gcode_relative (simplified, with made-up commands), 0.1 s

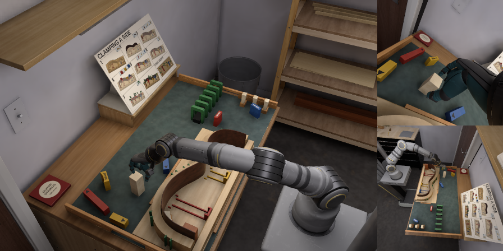R 639 137 142, 1 13 -99, 99 -15 -1, 32, tips 13 8 105, 13 70 105, 5 37 62. Base. Camera 158 732 1105, 32 -65 -69, -89 -45 1

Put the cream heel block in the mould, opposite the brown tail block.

G91 G1 X3.7 Y-1.6 Z-0.7 A-0.1 B0.2 C-0.1 S32.7
